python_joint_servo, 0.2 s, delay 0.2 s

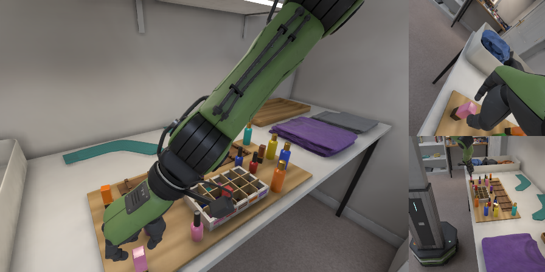R joints -44 49 98 -23 46, 250 -447 94, -2 -17 -98, 100 -9 0, 18, tips 15 24 124, 15 70 125, 6 44 74, -10 40 66. Torso joints 900. Base. Camera 265 -219 418, -47 -76 -45, -86 51 3
arm.servo_j([-0.762, 0.855, 1.710, -0.395, 0.803])
arm.gripper.move(0.018)
arm.move_thumb(0.015, 0.024, 0.124)
arm.move_index(0.015, 0.070, 0.125)
arm.move_middle(0.006, 0.044, 0.074)
arm.move_ring(-0.010, 0.040, 0.066)
torso.move(0.900)
base.move(0.000, 0.000, 0.000)

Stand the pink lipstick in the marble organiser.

arm.servo_j([-0.720, 0.794, 1.664, -0.392, 0.736])
arm.gripper.move(0.017)
arm.move_thumb(0.016, 0.024, 0.124)
arm.move_middle(0.006, 0.043, 0.074)
base.move(0.000, 0.000, 0.001)
